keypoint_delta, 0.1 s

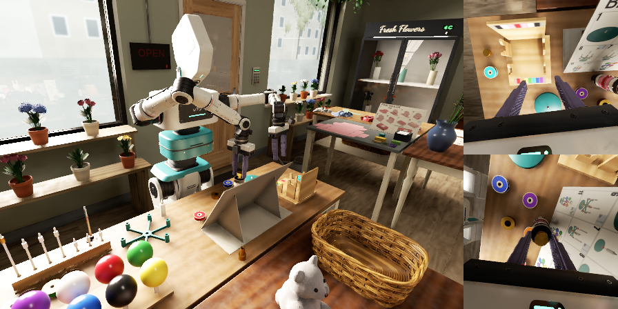R 57 557 1097, 0 100 0, 78 0 -62, 44. L 274 514 1240, 11 99 -10, -67 0 -74, 68. Base. Camera 733, 1 38 92, 100 -3 0

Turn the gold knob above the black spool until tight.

R500500500497500496503500504 L500500500 B500500500
